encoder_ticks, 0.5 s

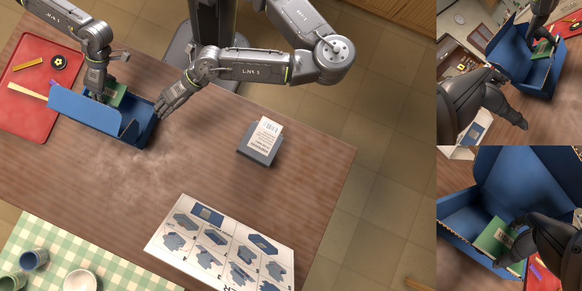R joints 95 42 -101 125 52 -79 89, 479 -97 116, 0 0 -100, 100 2 0, 70, tips 13 -2 105, 20 80 106, 5 80 105, -8 35 47, -18 35 43. L joints 110 63 -109 138 55 -48 57, 441 118 176, 17 -12 -98, -81 55 -20, 81, tips 13 11 103, 18 -88 104, 4 -89 105, -10 -90 102, -24 -87 86. Torso joints 660. Base. Camera 607 341 1047, -12 -5 -99, -41 91 1
3134,2524,898,3474,2635,1153,3056,70,13,-2,105,20,80,106,5,80,105,-8,35,47,-18,35,43,3297,2764,804,3622,2673,1499,2698,81,13,11,103,18,-88,104,4,-89,105,-10,-90,102,-24,-87,86,660,0,0,2048

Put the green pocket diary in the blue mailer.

3192,2277,711,3289,2629,1282,3218,55,14,25,106,19,68,107,5,66,105,-9,35,47,-18,34,43,3300,2764,805,3622,2678,1498,2697,81,13,10,104,18,-90,104,4,-89,106,-10,-90,102,-24,-87,86,658,0,0,2048
